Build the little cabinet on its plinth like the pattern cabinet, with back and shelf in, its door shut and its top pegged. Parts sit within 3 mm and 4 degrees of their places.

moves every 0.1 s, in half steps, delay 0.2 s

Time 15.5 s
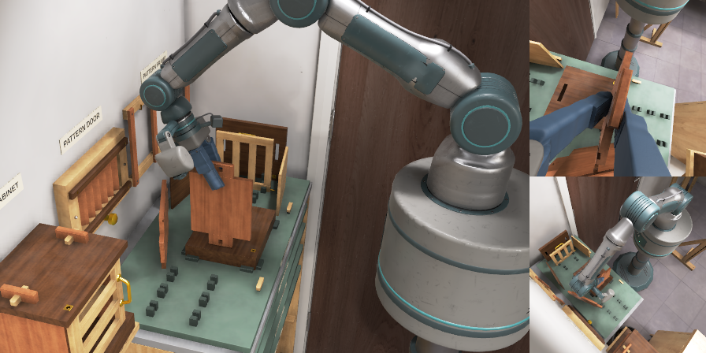C531 R485687539549586488475500403010e525571527

R504508501
R502508500
R502508500
R502508500
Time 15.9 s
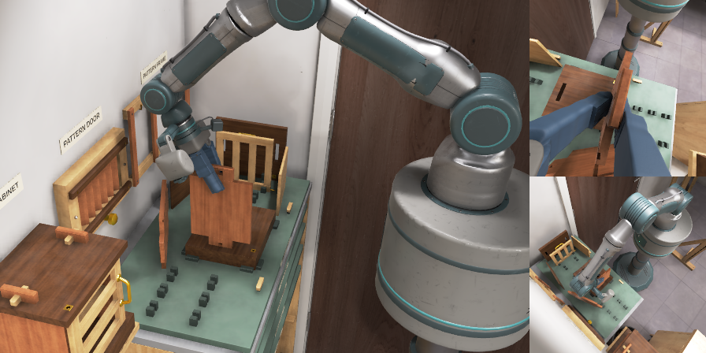C531 R485690539549586488475500403010e524572527

R504508501
R504508501
R504508501
R502508500
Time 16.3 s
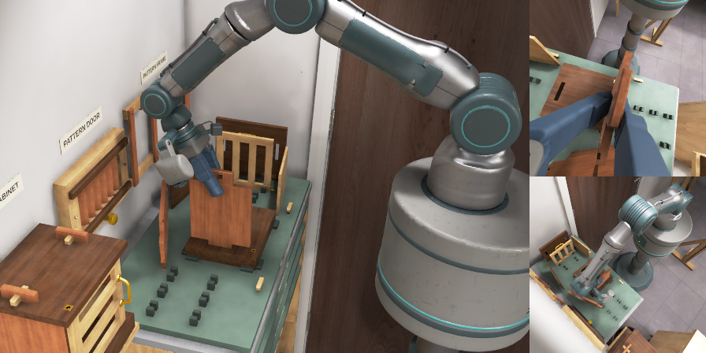C531 R485692539549586488475500403010e523574527

R502508500
R504506499
R504506501
R504504501
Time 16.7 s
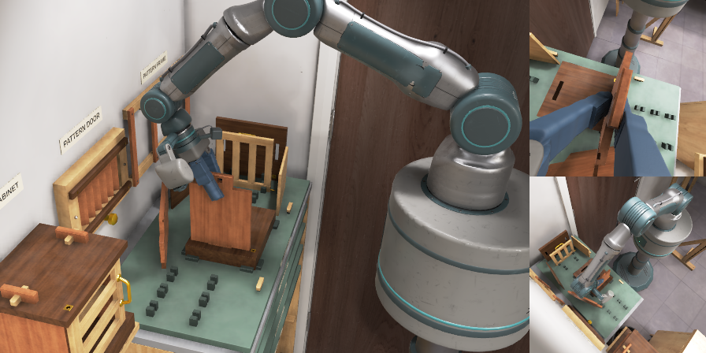C531 R484695539549586488475500403010e523576527

R502504501
hold
R502498501500500500500
hold
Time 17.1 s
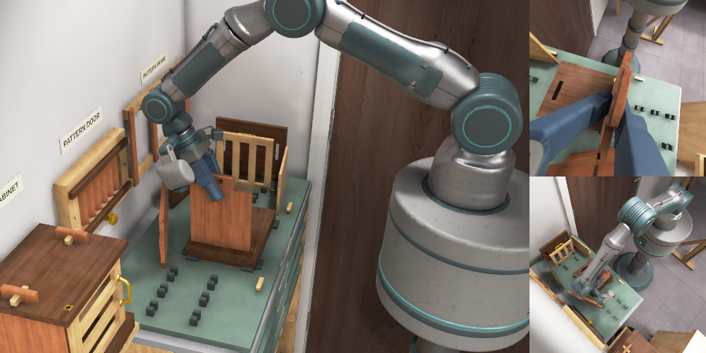C531 R485695539549587488475500403010e522576527

hold
R502498500
hold
hold
R504496501
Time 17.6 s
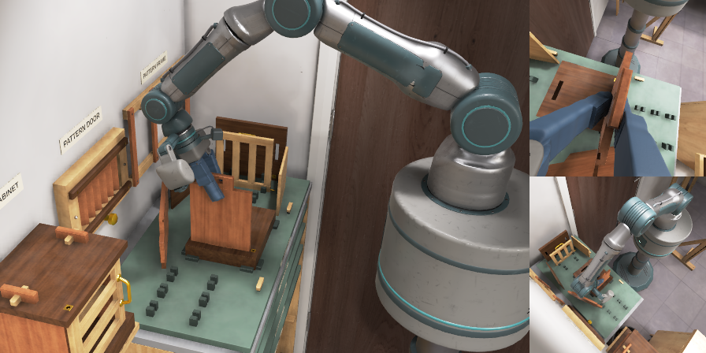C531 R485695539549587488476500403010e523576527

hold
hold
R502496500
R502496500500500500516
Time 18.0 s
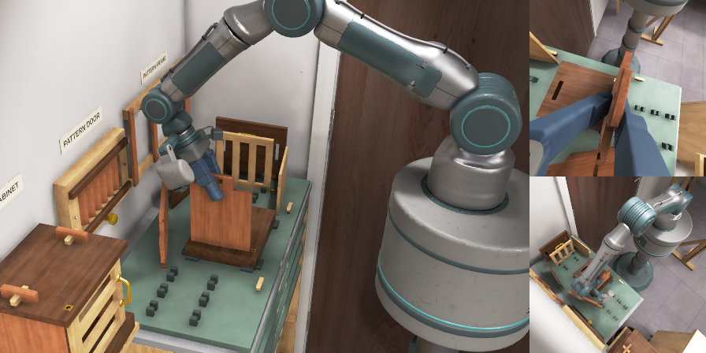C531 R485695539548587488475500403010e523576527

hold
hold
hold
R504498499
R503498497
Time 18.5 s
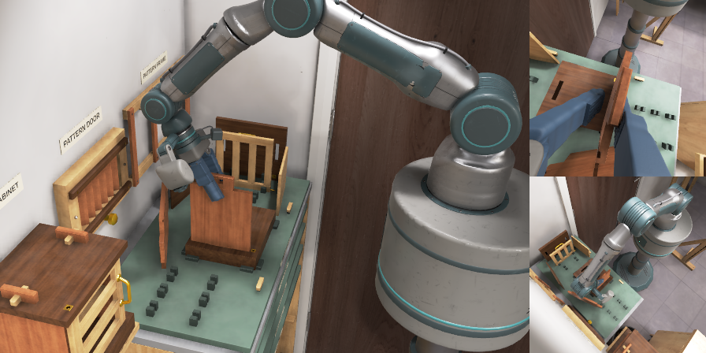C531 R484695539549587488475500403026e523576527

R500496494
R491480496
R480458501
R469438508
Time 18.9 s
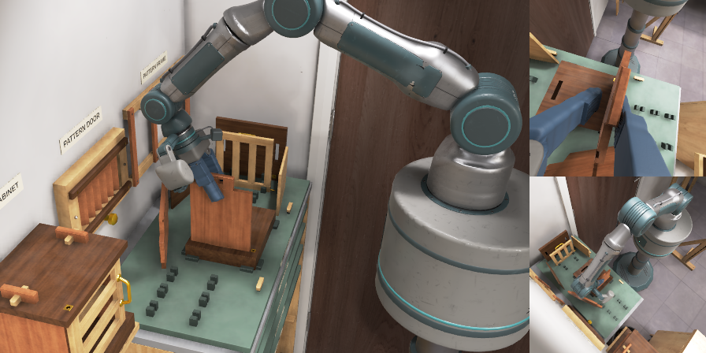C531 R484695539549587488475500403026e522576527

R463428509
R462428512497494503500
R462434512495484505504
R472460513492476508500
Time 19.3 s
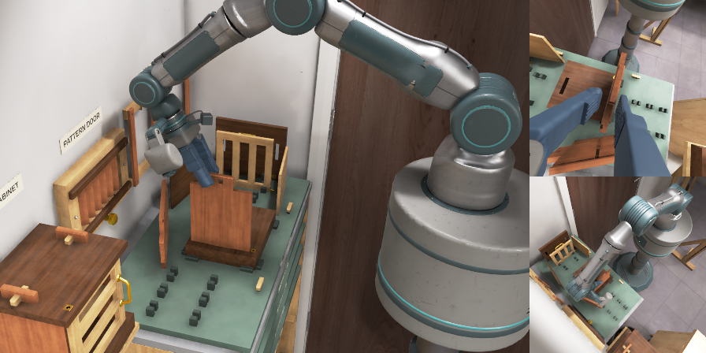C531 R478684540548587488476500403026e523574526

R483486509490468512500
R493504509490466513500
R494506506489464513500
R494510506490464512500
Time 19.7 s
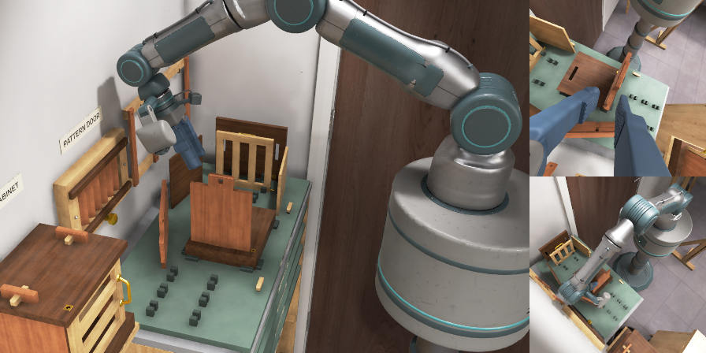C531 R471676542545589491492494401030e524573526

R493512507491464513500
R494512509490464512500
R494512509491464512500
R492510510492464512500
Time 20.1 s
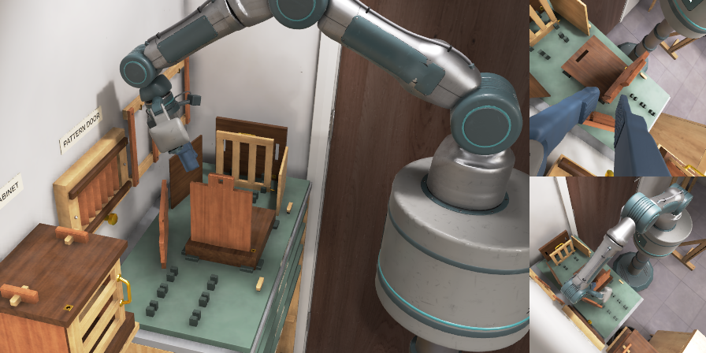C531 R469678543539592495519487403030e524571525

R492510510491464511500
R489512513490464511500
R487514514491464511500
R487514515492464512500
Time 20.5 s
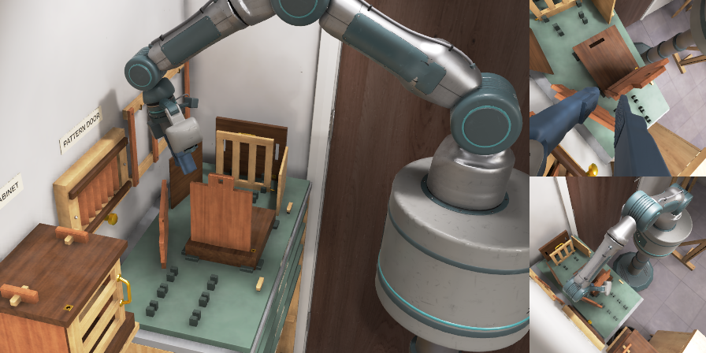C531 R466681545532595498545483413030e525570525

R485512516493464512500
R484512518492464512500
R484512515494462511500
R485510513493462511500
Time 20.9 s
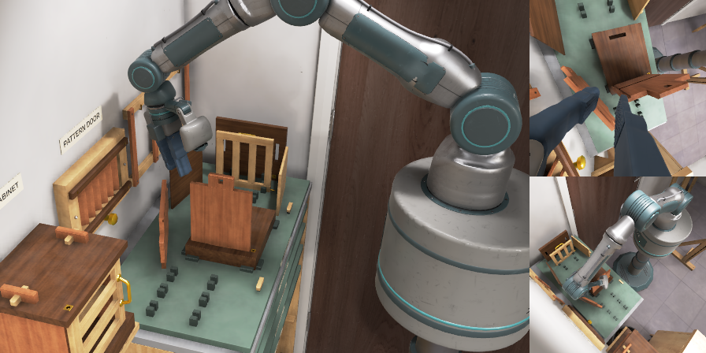C531 R463684549525597500568482429030e525570526

R485508511494464512500
R485508510493464511500
R486508508494464510500
R487506506496462511500
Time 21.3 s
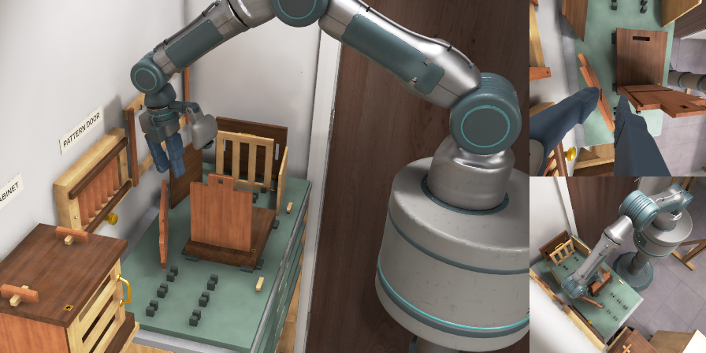C531 R459687551517599500586486451030e525571528

R486506503496462512500
R488506502495462512500
R488508503496464511500
R488514502498464510500
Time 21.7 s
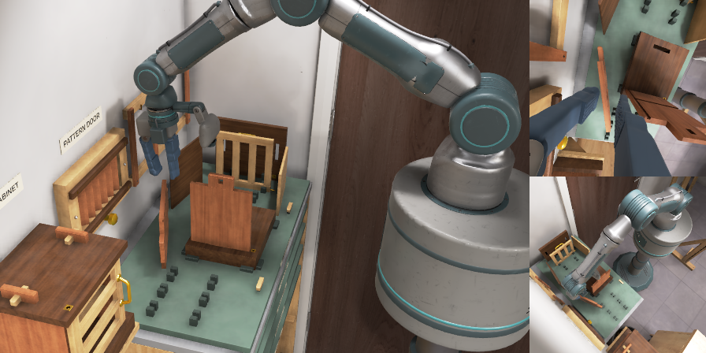C531 R455689553509600500597491478030e525571529

R488520503499466510500
R494528502500476508500
R498534502500488504500
R502524500
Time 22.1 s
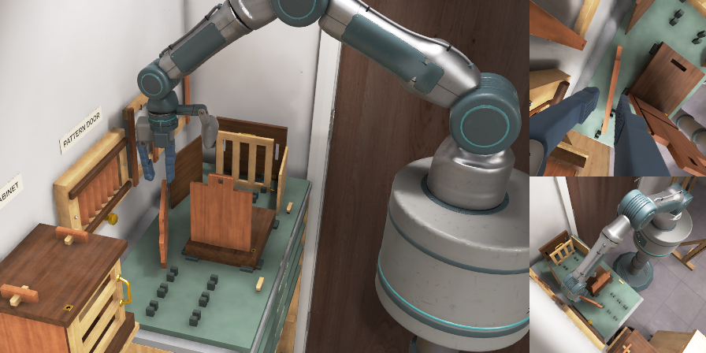C531 R452693553502600500600498504030e525572529

R502508500
hold
hold
R506510499500498502500
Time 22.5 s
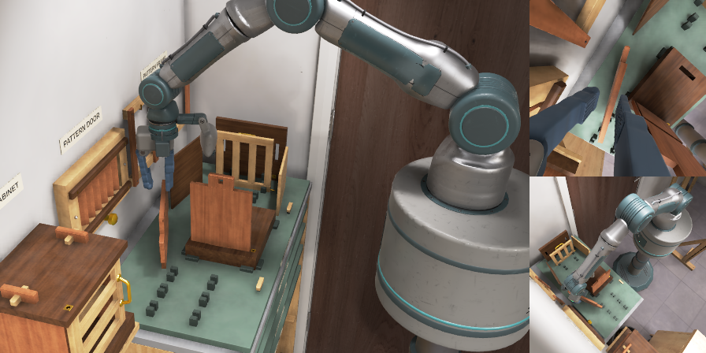C531 R451698554500600500600500510030e524575530

R508524499
R506536501
R504540500
R504536500
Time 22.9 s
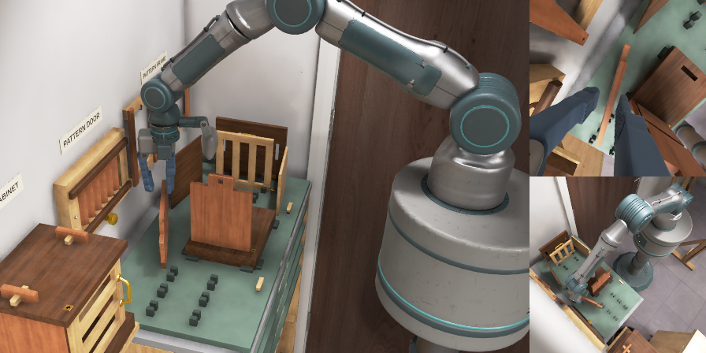C531 R452701553499600500599501510030e524576530

R502528500
R498512500
R498504500
R498496500
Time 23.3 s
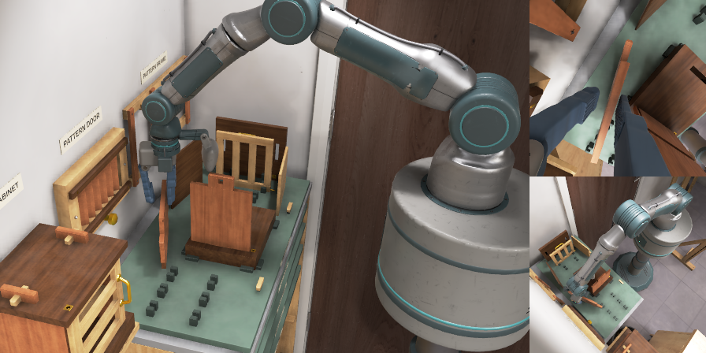C531 R452709553499600500599501510030e521581531

hold
hold
R504496500500500500470
hold
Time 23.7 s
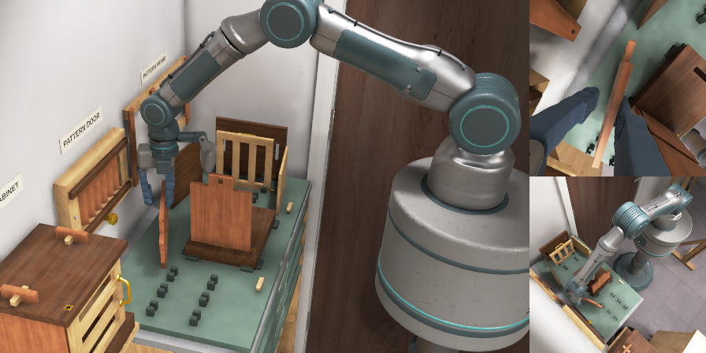C531 R451710553499600500599501510030e521583531

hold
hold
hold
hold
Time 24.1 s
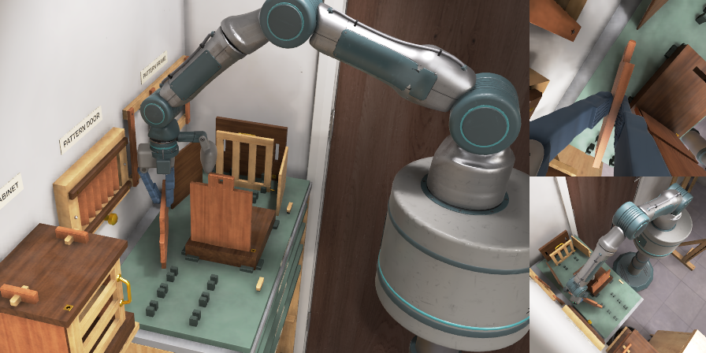C531 R451709553500600500599500510010e521583531

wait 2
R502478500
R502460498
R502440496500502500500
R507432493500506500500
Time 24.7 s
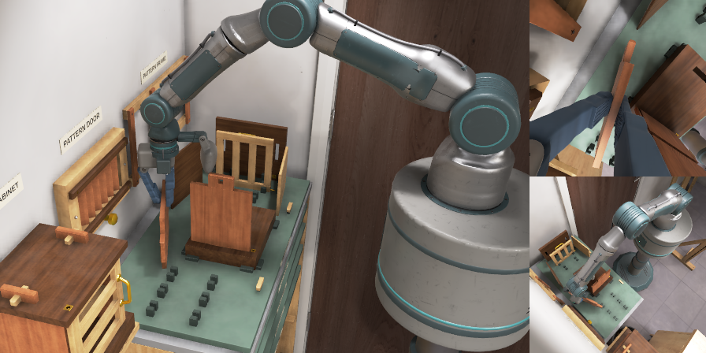C531 R451709553500600500599500510010e521582531

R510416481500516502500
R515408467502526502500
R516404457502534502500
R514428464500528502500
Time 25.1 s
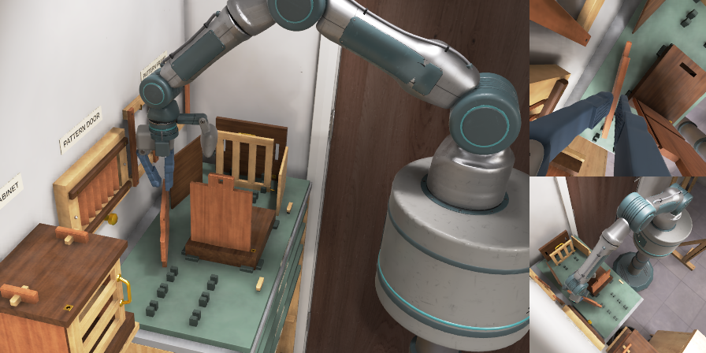C531 R452695551499600500600501505002e525571529

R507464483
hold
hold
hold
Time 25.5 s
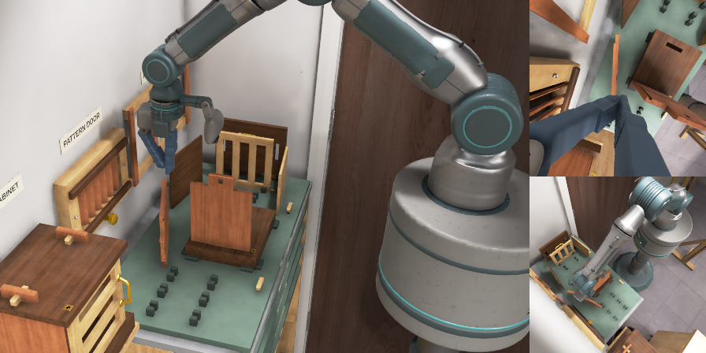C531 R454680544497600501599503487000e531560523

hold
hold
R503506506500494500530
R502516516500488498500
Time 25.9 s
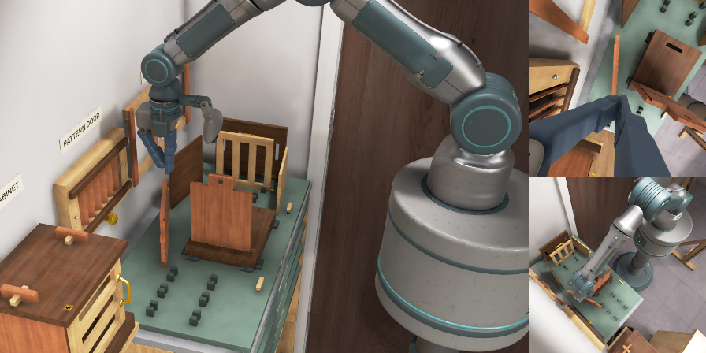C531 R453681545498600501599502487000e531560524

R499530526500480498500
R497540532498476498500
R497548528498476498500
R500548520500480500500
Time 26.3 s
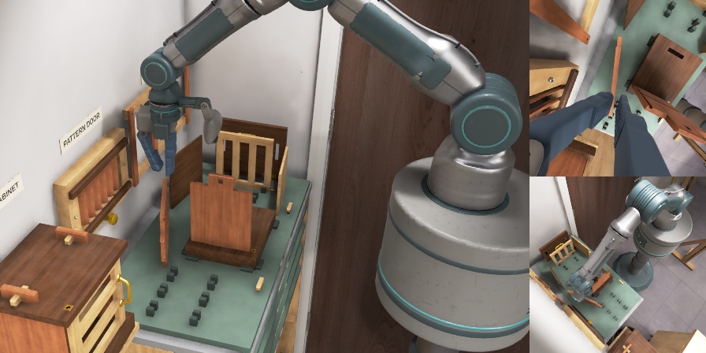C531 R453684548499600501600501495021e529564526

R504540508
R504530500
R504516498500500500500
hold
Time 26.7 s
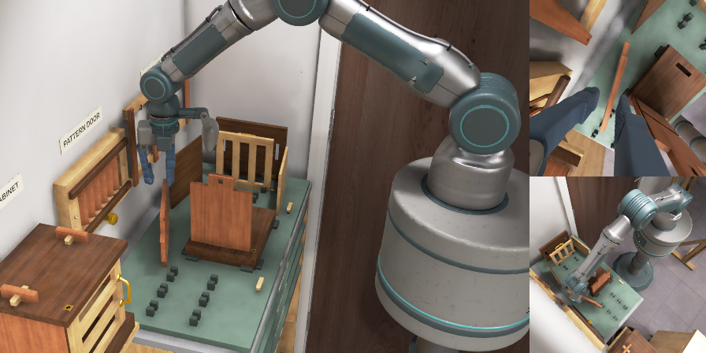C531 R452695552500600500600500509030e525572529

hold
hold
R504510502
R504528502
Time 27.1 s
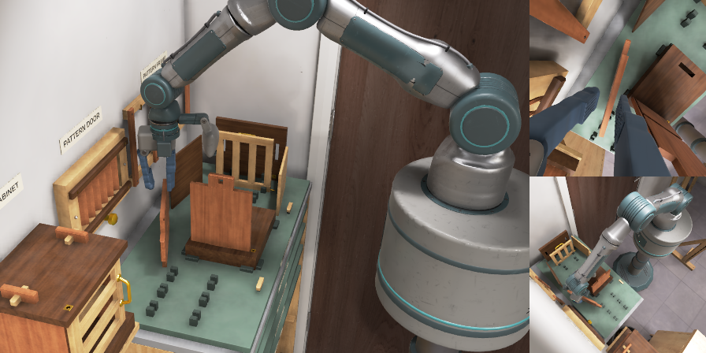C531 R452697552500600500600500509030e525573529

R504540502
R502544500
R504538500
R504530498
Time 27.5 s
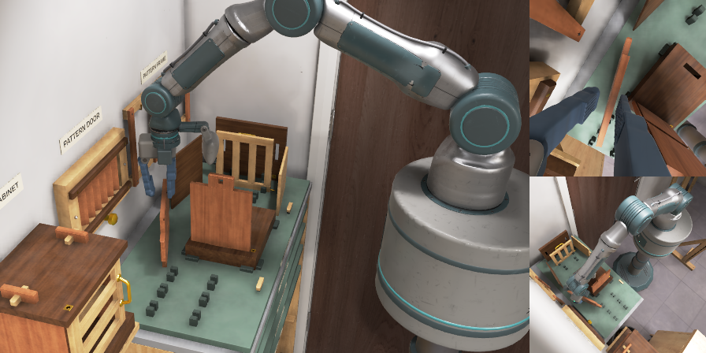C531 R452704552500600500600500509030e523577530

R500514500
R496504500
hold
hold
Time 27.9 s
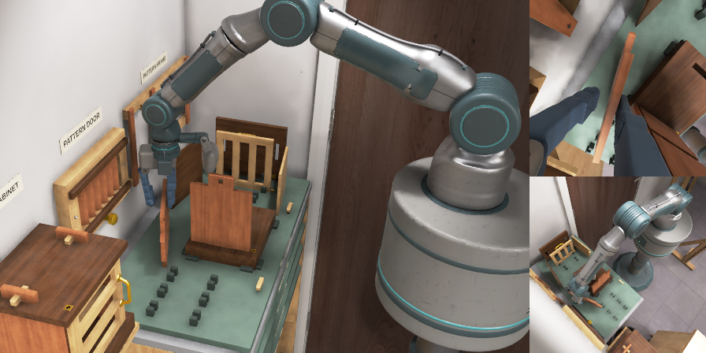C531 R452710552500600500600500509030e521582530

hold
R504496500500500502470
hold
hold
hold
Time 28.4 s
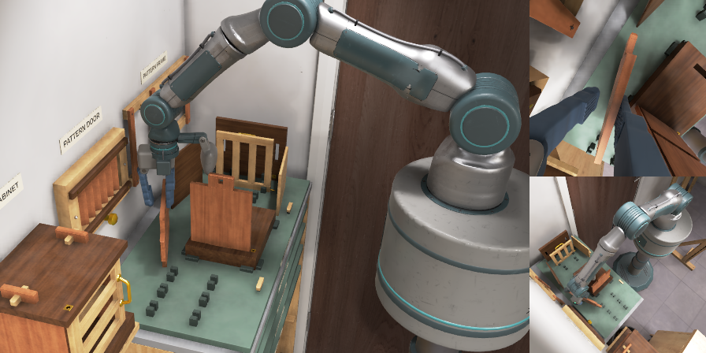C531 R451710552499600500600501509030e521582530

hold
hold
hold
hold
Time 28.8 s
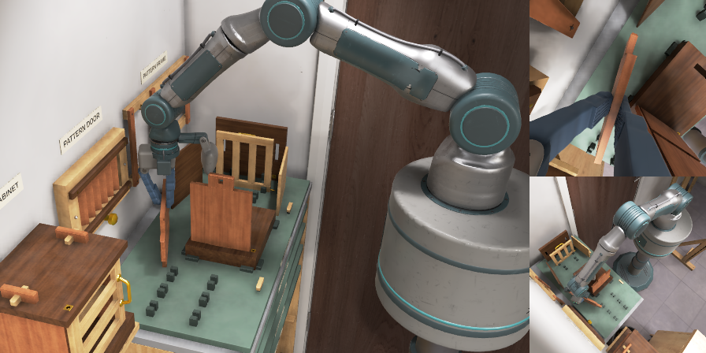C531 R451709552499600500600501509010e521582530

R502478500
R502460500
R502444498
R504440496500502500500
R503426488500512500500
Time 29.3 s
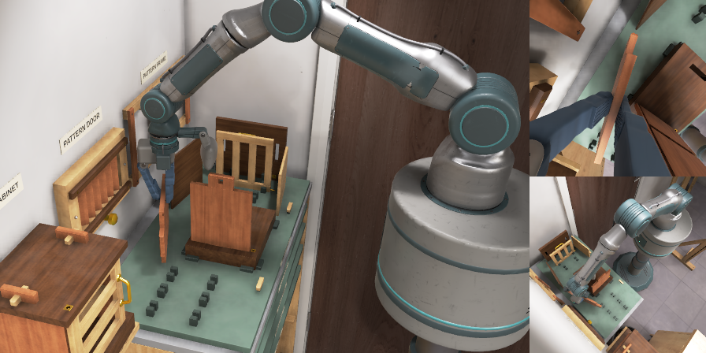C531 R451705552499600500600501509010e522579530

R502414480500524500500
R500408472500532500500
R500412468500536500500
R500420468500538500500
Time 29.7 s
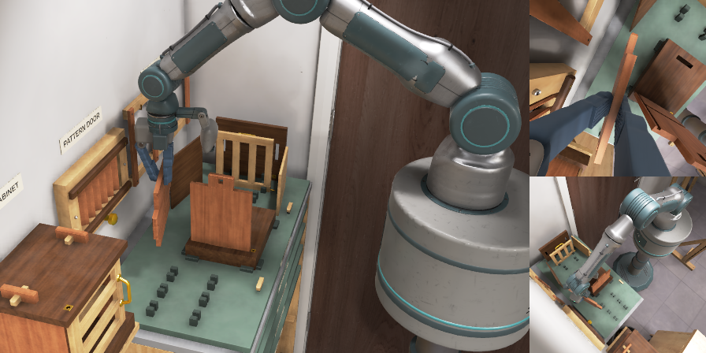C531 R451689549499600500600501497010e526570527

R500426468500536500500
R502430467498536500500
R501436465498538501500
R502444463500538500500
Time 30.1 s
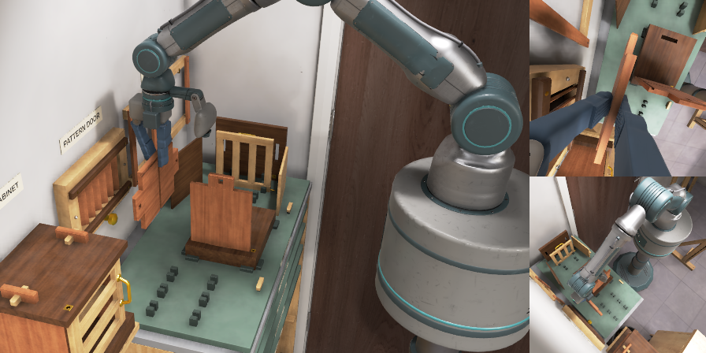C531 R450673542499600501596501471010e530560522

R503452462500536500500
R504464460500536500500
R506474456498538501500
R508492453498538501500
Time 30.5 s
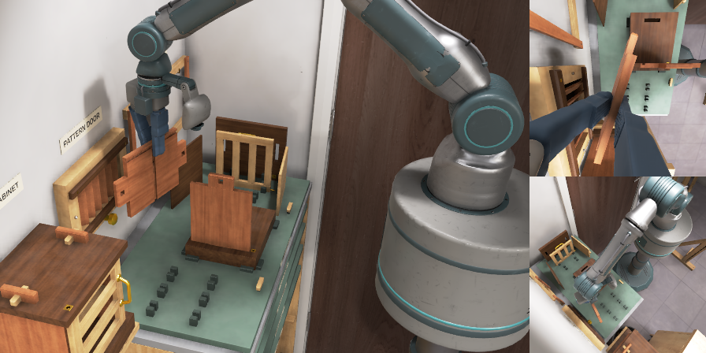C531 R450663534499600501584501445010e534554518

R508506450498536501500
R512522448499536501500
R514532447499536501500
R518536450500538500500
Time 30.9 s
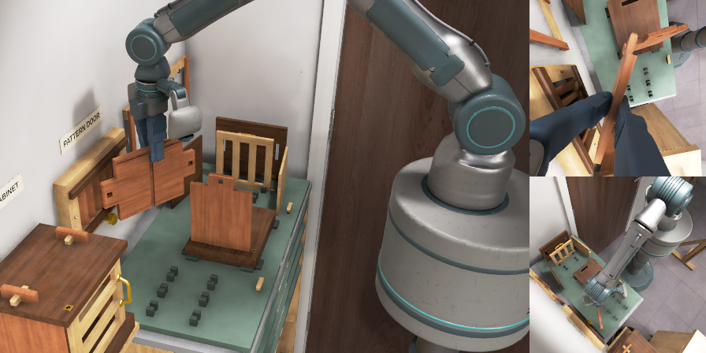C531 R451663524499600500566501425010e535551513

R521538453498538499500
R523538458497536501500
R524538458499536502500
R526538459500538500500
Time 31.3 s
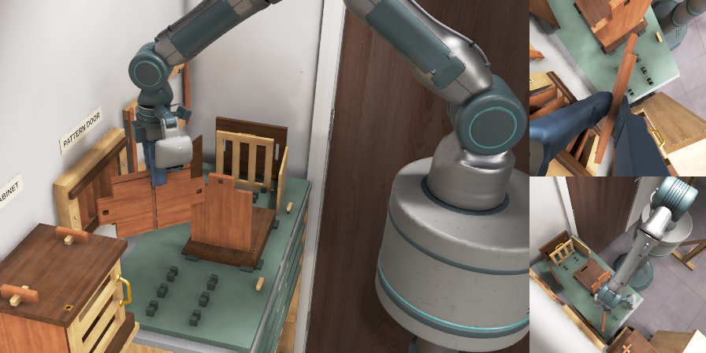C531 R454671513499600500542500409010e534552508

R529538459500538500500
R529540462498536499500
R528540463498536500500
R529544463500538500500
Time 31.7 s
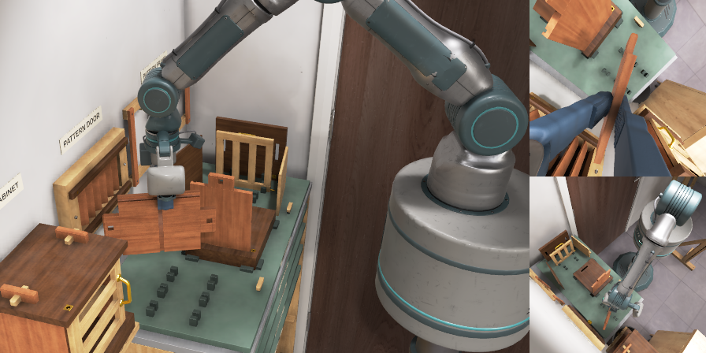C531 R459680505499600500516501401010e533553503

R530546462500538500500
R530552464500534500500
R525556468500532500500
R517552479500520500500
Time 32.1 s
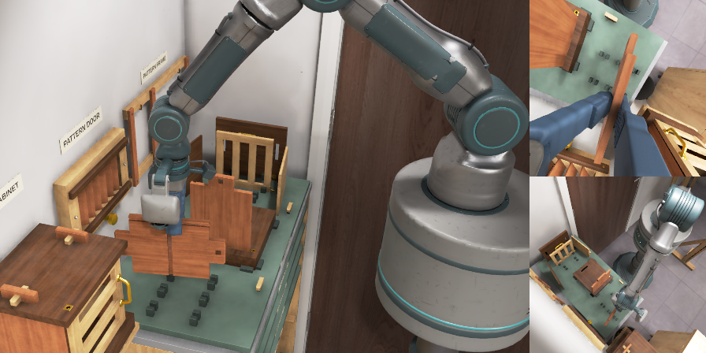C531 R465691497500600500488500401010e531556499

R511542492500510500500
R504520499
R502504501
hold
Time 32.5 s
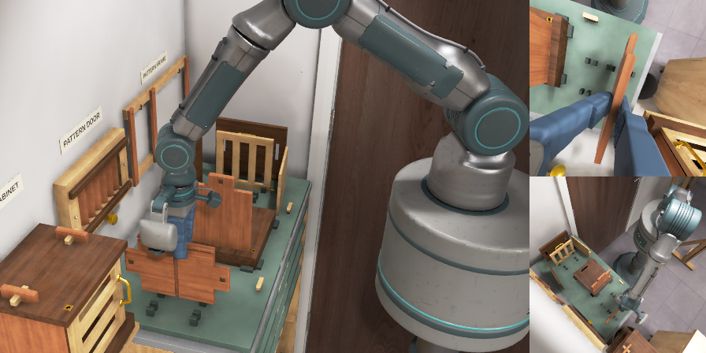C531 R467702493500600500475500403010e527562496

hold
R505506497
R504518493
R505526495
R503526497
